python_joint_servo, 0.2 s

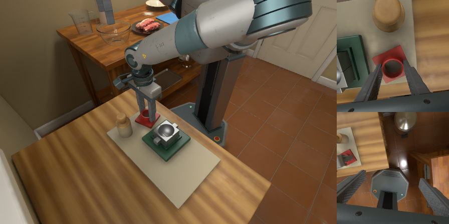R joints 131 10 -96 82 -50 97 -107, 522 27 1219, 0 0 -100, 0 -100 0, 128. L joints -43 137 34 125 109 -57 79, 491 287 921, 0 0 -100, 33 -95 0, 49. Torso joints 622. Camera 630 748 1447, -31 -61 -73, -90 44 1
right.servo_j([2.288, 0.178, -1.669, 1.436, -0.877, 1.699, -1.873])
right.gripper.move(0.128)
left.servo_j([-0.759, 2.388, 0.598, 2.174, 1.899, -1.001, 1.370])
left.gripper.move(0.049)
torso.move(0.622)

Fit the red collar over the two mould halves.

right.servo_j([2.289, 0.178, -1.669, 1.437, -0.876, 1.699, -1.872])
left.servo_j([-0.690, 2.365, 0.614, 2.161, 1.969, -1.068, 1.309])
left.gripper.move(0.039)
